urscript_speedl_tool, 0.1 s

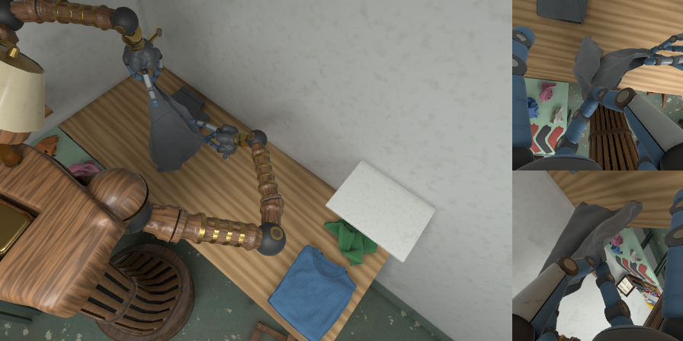R -139 1297 886, -73 57 37, -42 5 -91, 0, tips 0 -9 181, 129 0 171, 1 8 182, -115 0 177. L -342 1022 972, 9 99 11, 97 -11 22, 0, tips 0 3 178, 116 0 177, -2 -15 176, -116 0 177. Base. Camera 2520, 5 87 49, 100 -6 0

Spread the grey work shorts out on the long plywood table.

speedl(in_tool([-0.037, 0.009, -0.039, 0.05, 0.25, -0.02]), a=5) # right
rq_move(255) # right
set_thumb([0.000, 0.000, 0.000]) # right
set_index([0.000, 0.000, 0.000]) # right
set_middle([0.000, 0.000, 0.000]) # right
set_ring([0.000, 0.000, 0.000]) # right
speedl(in_tool([0.036, -0.062, 0.002, 0.01, -0.06, -0.56]), a=5) # left
rq_move(255) # left
set_thumb([0.000, 0.000, 0.000]) # left
set_index([0.000, 0.000, 0.000]) # left
set_middle([0.000, 0.000, 0.000]) # left
set_ring([0.000, 0.000, 0.000]) # left
set_base([0.000, 0.000, 0.00])
